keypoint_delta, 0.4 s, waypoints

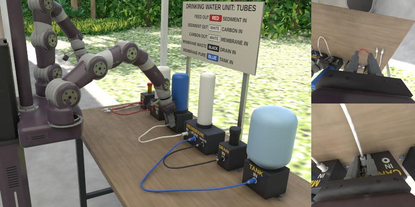R 89 585 1417, 24 97 11, -45 0 89, 23. L -356 386 1575, 29 95 -8, -41 20 89, 28. Base. Camera 636, 1 32 95, 100 -2 0

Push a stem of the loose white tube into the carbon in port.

R487481494505500496501500504 L499500499501500502501500502 B500501500
